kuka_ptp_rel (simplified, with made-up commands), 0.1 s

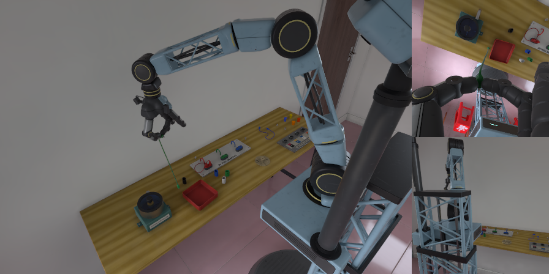R joints -27 19 14 90 -5 72 113, 577 394 498, -1 0 -100, 32 -95 0, 4, tips 0 -16 158, 30 106 172, 0 12 160, -30 110 169. Torso joints 587. Base. Camera -171 717 1051, 65 -48 -59, -62 -79 -5

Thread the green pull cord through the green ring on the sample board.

PTP_REL {A1 1.80, A2 -1.16, A3 -0.94, A4 1.49, A5 0.50, A6 -0.24, A7 0.33}
GRIP(0.1)
